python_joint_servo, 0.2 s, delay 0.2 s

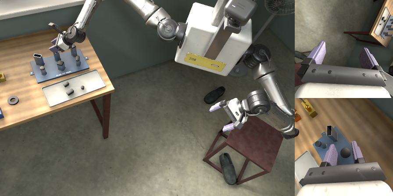R joints 52 120 -97 105 28 -42 -67, 149 -814 124, 15 -74 -66, -98 -20 0, 41. L joints 72 38 -49 126 89 -88 -125, 427 83 318, 17 -54 -83, -51 -77 39, 94. Torso joints 323. Camera 968 -264 1175, -53 2 -85, -22 96 16
right.servo_j([0.903, 2.101, -1.700, 1.838, 0.486, -0.730, -1.161])
right.gripper.move(0.041)
left.servo_j([1.264, 0.663, -0.860, 2.200, 1.557, -1.542, -2.184])
left.gripper.move(0.094)
torso.move(0.323)

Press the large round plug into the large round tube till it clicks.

right.servo_j([0.914, 2.084, -1.727, 1.828, 0.459, -0.729, -1.135])
